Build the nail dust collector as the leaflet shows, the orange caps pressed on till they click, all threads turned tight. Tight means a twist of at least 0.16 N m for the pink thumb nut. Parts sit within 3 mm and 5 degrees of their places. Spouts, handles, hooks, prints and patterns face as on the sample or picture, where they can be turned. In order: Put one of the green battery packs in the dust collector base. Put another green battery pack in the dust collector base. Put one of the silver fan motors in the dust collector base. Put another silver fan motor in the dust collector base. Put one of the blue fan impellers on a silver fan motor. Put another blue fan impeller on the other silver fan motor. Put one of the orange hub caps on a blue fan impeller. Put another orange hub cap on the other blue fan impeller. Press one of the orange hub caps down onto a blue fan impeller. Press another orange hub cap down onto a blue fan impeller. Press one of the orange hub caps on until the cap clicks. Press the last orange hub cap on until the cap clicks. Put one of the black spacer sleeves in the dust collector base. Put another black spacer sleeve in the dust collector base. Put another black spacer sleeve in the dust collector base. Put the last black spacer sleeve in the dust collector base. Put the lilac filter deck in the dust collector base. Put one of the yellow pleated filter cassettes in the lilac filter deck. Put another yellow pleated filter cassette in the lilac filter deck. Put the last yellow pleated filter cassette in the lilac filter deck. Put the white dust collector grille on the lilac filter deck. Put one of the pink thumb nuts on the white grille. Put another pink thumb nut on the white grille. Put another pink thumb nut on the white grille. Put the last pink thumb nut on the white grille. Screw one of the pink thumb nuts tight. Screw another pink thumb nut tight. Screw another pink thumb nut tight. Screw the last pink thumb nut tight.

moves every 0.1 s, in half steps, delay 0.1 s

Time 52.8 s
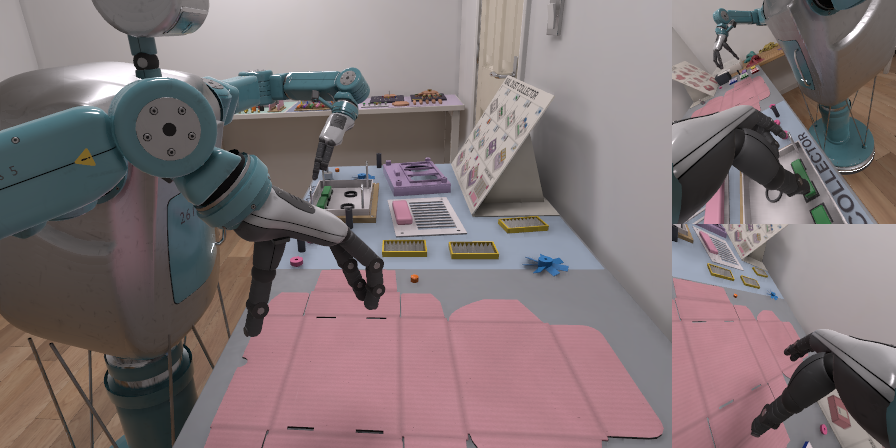C523 R489558351500600500592500540096t515488623i521606624m504606625e405525308 L484573525466594503511500599062t515500626i520405627m505442611e443529577

Li502496499m501476501
hold
hold
hold
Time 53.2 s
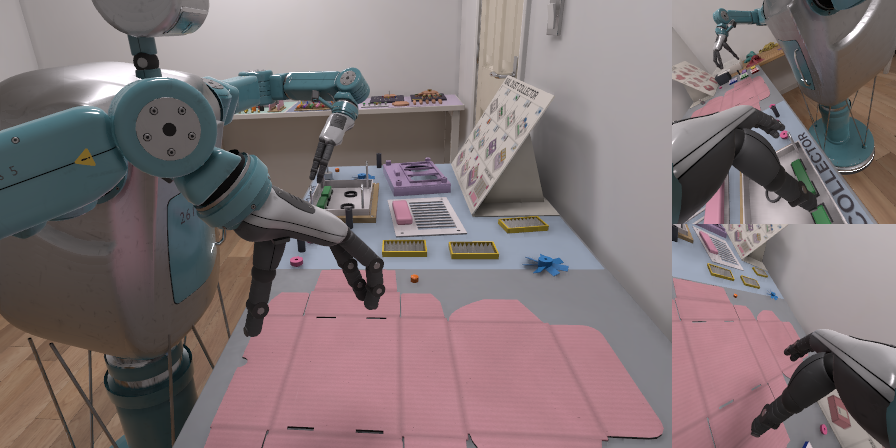C523 R489558351500600500592500540096t515488623i521606624m504606625e405525308 L484573525466594503511500599096t516512623i524395624m506396626e443529577

hold
L500488522500494496500
L502478546502486494500t499492501i500503501m500503500
L501484574502476489500t499487501i500509501m500509500
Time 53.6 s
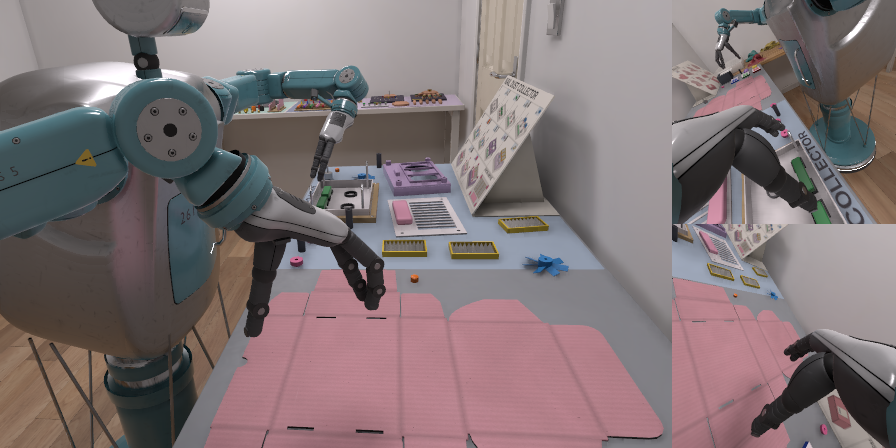C523 R490558351500600500592500540096t515488623i521606624m504606625e405525308 L484572528468595502508500600096t516512623i524395625m506394625e441528577

L500496593501468487500t500484501i500512500m500512500e425476507
L500502604501464484500t500487500i500510499m501512500e422480503
L502502605501464484500t500487500i500509499m501512500e432486499
L501502607504466486500t500486500i500512500m500512500
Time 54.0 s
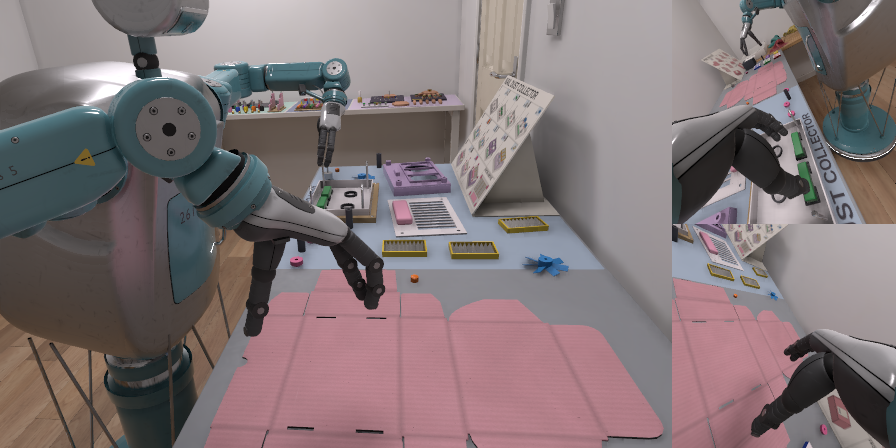C523 R489558351500600500592500540096t515488623i521606624m504606625e405525308 L484571547477597496484500599070t515494624i523409625m506408625e427524579

L501504607504468486500t500493500i500513500m500512500
L501504610506468487500t500496500i500507500m500511500
L503502611508468488500t500497500i500505500m500505500
L502502613508470488500t500499500i500501500m500501500
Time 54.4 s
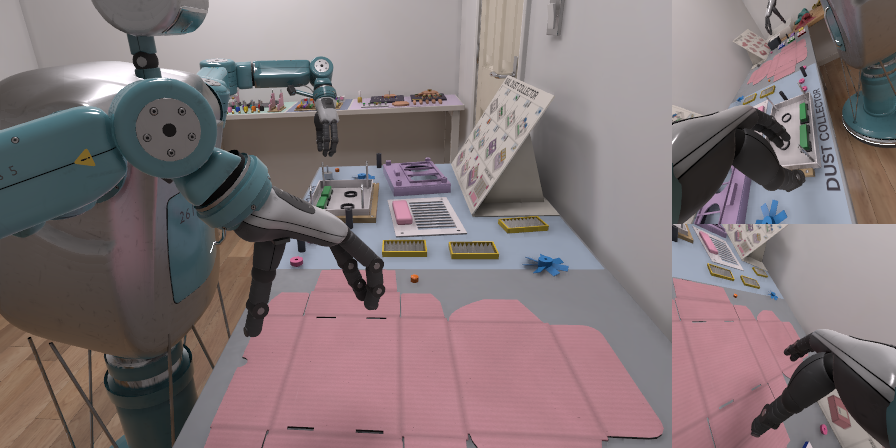C523 R489558351500600500592500540096t515488623i521606624m504606625e405525308 L485571570488599495461500592047t515484624i523422625m507423625e418521578

L501508607508470488500t501486498i500508499m500506498
L501532581508470488500t500499500i500501500m500502500
L501554550509472489500t501487497i500507499m500508498
L501558524507482493500t499506501i500498501m500498501
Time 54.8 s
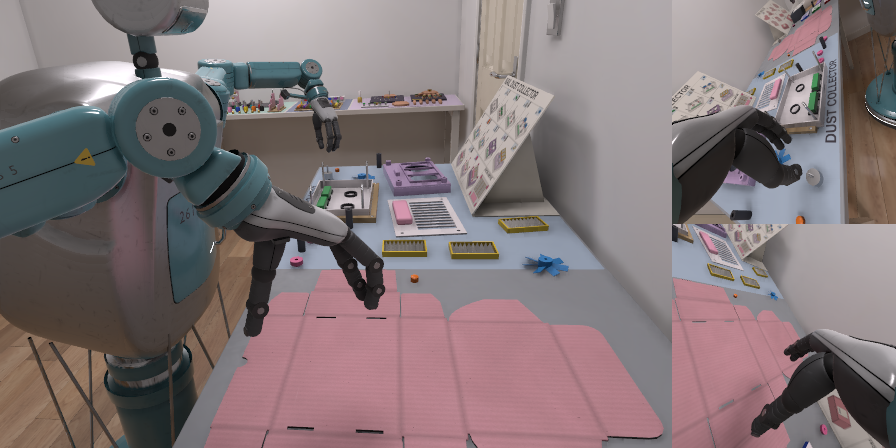C523 R489558351500600500592500540096t515488623i521606624m504606625e405525308 L486576590497600498441500581036t515477624i523426625m507426625e416521578

L500546507502492497500
L500526500501498498500
L501510498t500503500
hold
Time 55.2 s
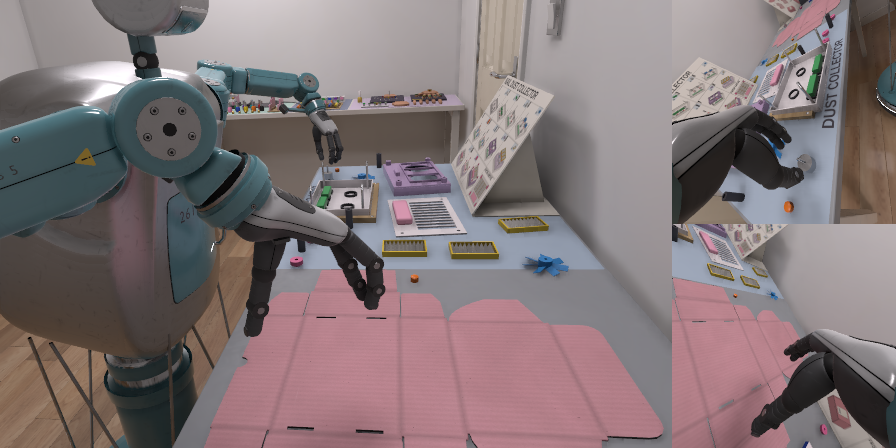C523 R489558351500600500592500540096t515488623i521606624m504606625e405525308 L486584592500600500437500577041t515481624i523425626m507425625e414522578

hold
hold
L498516499
L497532501
L499538502
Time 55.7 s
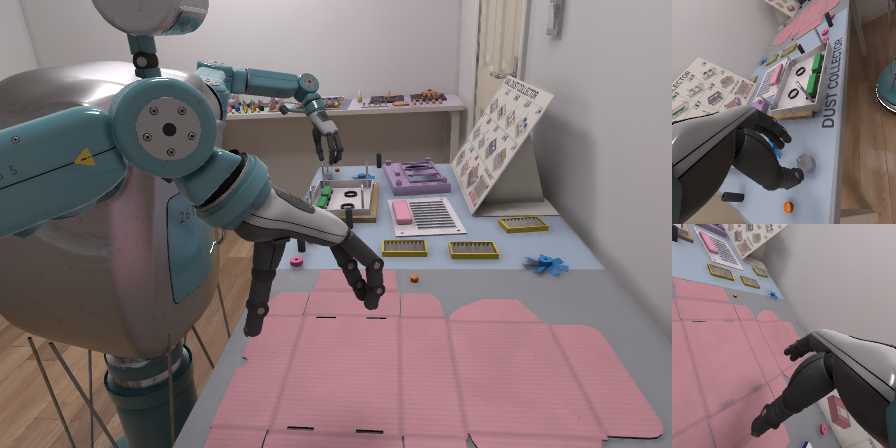C523 R489558351500600500592500540096t515488623i521606624m504606625e405525308 L486585592500600500437500577042t515482624i523425626m507425625e414522578

L500536500
L500530500
L498524499t500497500i500503500m500503500
L500516500t500495500i500506500m500505500
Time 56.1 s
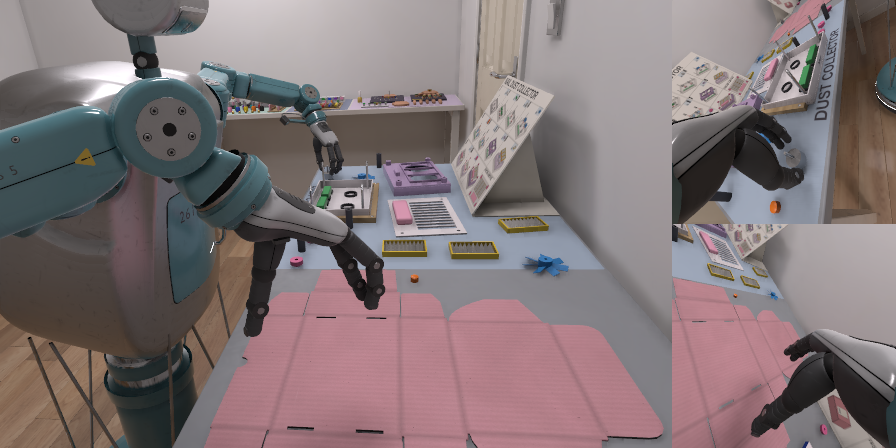C523 R489558351500600500592500540096t515488623i521606624m504606625e405525308 L485593592500600500437500577042t515482624i523425626m507425625e416524578

L500508500m500505500
Lt500496500i500506500m500505500
Lt500496500i500506500m500505500
Li500506500m500505500
